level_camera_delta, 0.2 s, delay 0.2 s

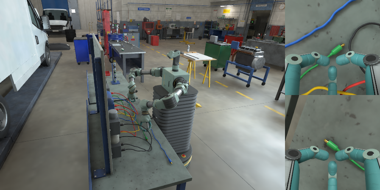R -130 918 1818, -12 93 34, 30 36 -88, 15, tips 0 -17 130, 13 7 130, -13 7 129. L 49 917 1241, 9 93 -35, 23 -36 -90, 14, tips 0 16 131, 13 -7 130, -13 -7 130. Base. Camera 973, 1 42 91, 100 -1 0

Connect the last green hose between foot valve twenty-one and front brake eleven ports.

R501503497499505500508t500498502i504502503m496502503 L492507494500496501509t500504502i504498503m496497503 B500500500
